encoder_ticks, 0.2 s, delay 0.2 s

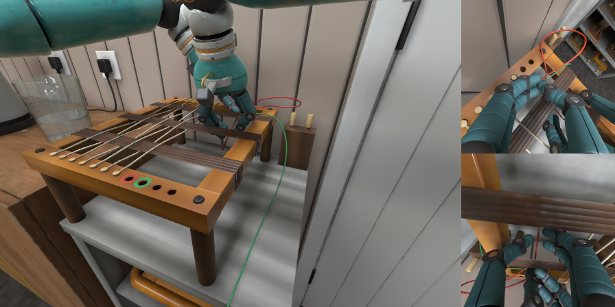R joints 96 9 -68 62 58 -88 -18, 559 98 121, 30 -7 -95, 3 100 -7, 13, tips 0 -16 145, 12 15 146, -12 15 146. L joints 74 38 -36 63 -92 77 -118, 626 87 151, 8 -61 -79, -84 -47 28, 0, tips 0 7 146, 12 -4 147, -12 -4 147. Torso joints 452. Base. Head 12 30. Camera 194 19 279, 85 18 -50, 21 -98 0
3136,2154,1271,2750,2707,1049,1842,13,0,-16,145,12,15,146,-12,15,146,2886,2476,1639,2766,1007,2924,710,0,0,7,146,12,-4,147,-12,-4,147,452,0,0,2048,2184,2390

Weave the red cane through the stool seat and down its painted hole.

3136,2154,1271,2750,2707,1049,1843,1,0,-9,145,12,8,146,-12,8,146,2886,2476,1639,2766,1007,2924,710,0,0,1,144,12,1,145,-12,1,146,452,0,0,2048,2184,2390
